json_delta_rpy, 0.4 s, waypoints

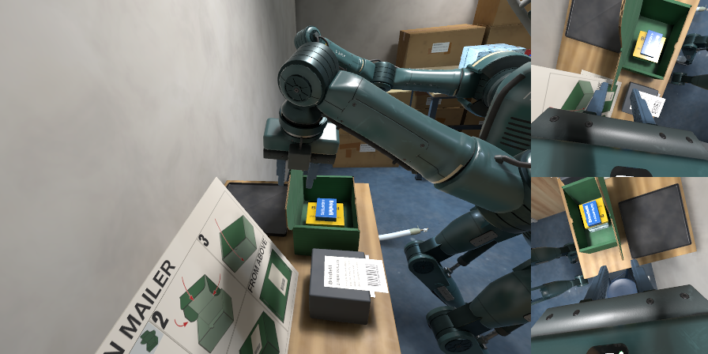R 597 -110 1058, 5 42 -91, 99 -11 1, 40. L 606 268 1064, 14 -33 -94, -99 -2 -14, 40. Base. Camera 571 696 1334, 18 -84 -52, -98 -14 -11

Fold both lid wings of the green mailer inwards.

{"right": {"position": {"x": 7.9, "y": 3.2, "z": -13.1}, "rotation": {"roll": -1.4, "pitch": 0.4, "yaw": 2.3}}, "left": {"position": {"x": 17.0, "y": 14.7, "z": -10.9}, "rotation": {"roll": 6.2, "pitch": 0.7, "yaw": -3.2}}, "base": {"forward": 0.1, "left": 0.0, "turn_left": 0.0}}
